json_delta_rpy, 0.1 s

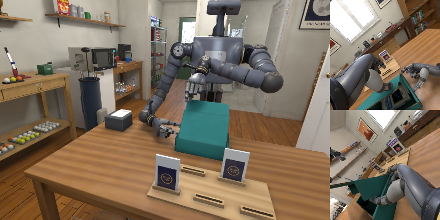R 496 -128 88, -7 99 -9, 100 7 3, 56, tips 15 -2 124, 15 95 125, 6 43 74, -9 40 66, -21 39 60. L 465 -86 233, 28 -11 -95, -95 12 -30, 32, tips 15 -14 124, 15 -79 125, 7 -44 74, -10 -40 66, -21 -39 59. Base. Camera 1274 31 477, -90 -26 -35, -29 96 3

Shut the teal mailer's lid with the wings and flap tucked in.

{"right": {"position": {"x": -2.0, "y": 1.7, "z": -0.6}, "rotation": {"roll": 0.0, "pitch": 0.3, "yaw": -1.5}}}
